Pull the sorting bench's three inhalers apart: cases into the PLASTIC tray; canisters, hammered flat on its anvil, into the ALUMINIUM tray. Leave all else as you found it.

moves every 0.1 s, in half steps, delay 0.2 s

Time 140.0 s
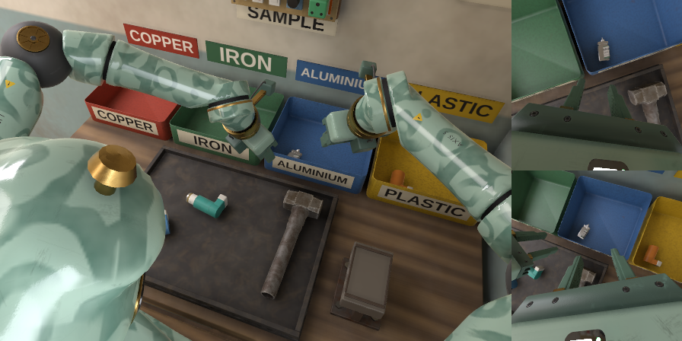C550 R538635382487586550597501525051e575590288 L504655392530591530558507419043e423579372

R404536474502464501500 L418468487488532487500
R405536476501464502500 L428460492489530482500
R406534475501464504500 L434458495495530481500
R408534473503464503500 L440456493499532482500
R408536473502466501500 L441456489500532484500
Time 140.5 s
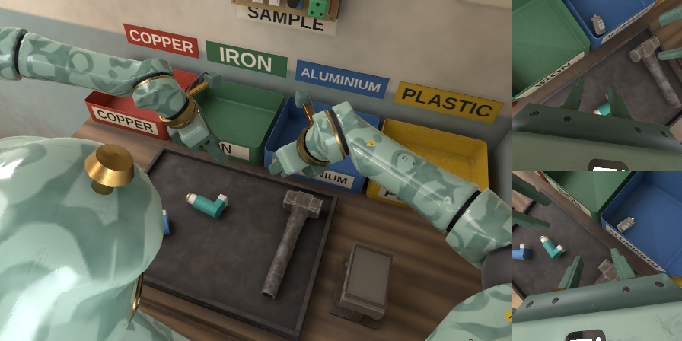C550 R512645375469585544583501556051e573596292 L482647387547588511532495405043e390579373

R406536473502466501500 L439460487503534487500
R406536473502464501500 L434464486506536490500
R412534474502466501500 L431468483505536495500
R428526480502472501500 L424472479506536498500
R451516486502482501500 L424476479506534500500
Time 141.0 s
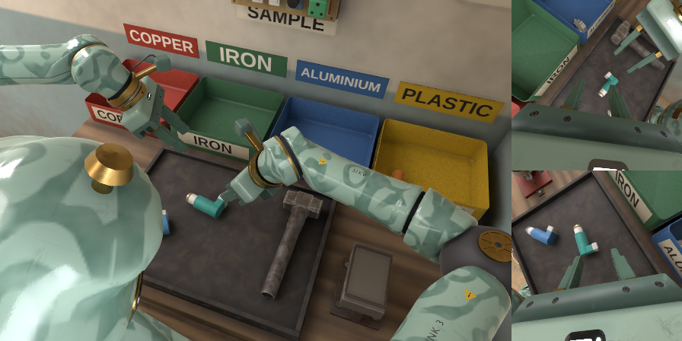C550 R486655368455583533559500580051e567603300 L465636384559581497500496400043e365586366

R475508492501490502500 L437482482504528501500
L455488487501520502500
L478494494501512502500
hold
L498500499
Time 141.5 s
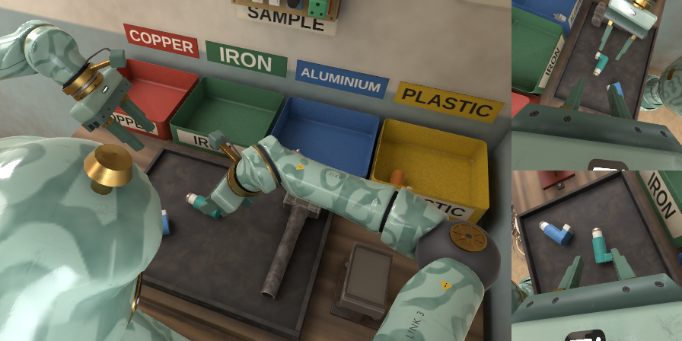C550 R477659365450582528549500587051e562607304 L449631380557581486475500403043e352591358

R499500498
hold
R495510503
R488522509500502500500
R479536516
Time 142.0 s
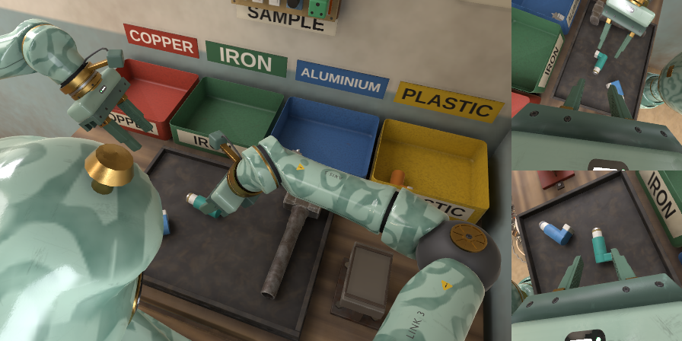C550 R477659365450582528549500587051e562607304 L448631380556581485474500403043e351591357

R474544519502502499500
R476542519502502499500
R482532511
R489522507
R492514502
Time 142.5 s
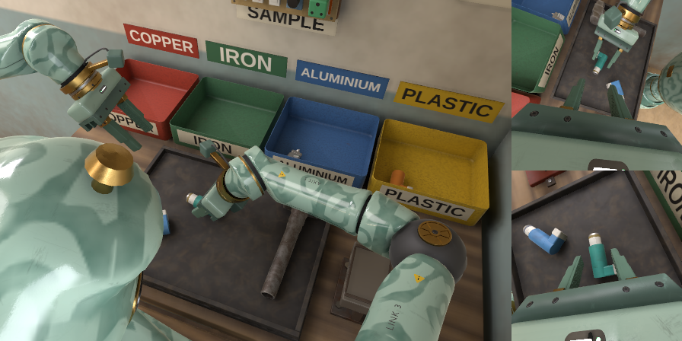C550 R472669369451582529551500586051e556613308 L448631380556581485474500403043e352591357

hold
hold
R500502500
R500502500500500500460
R500502500500500500460
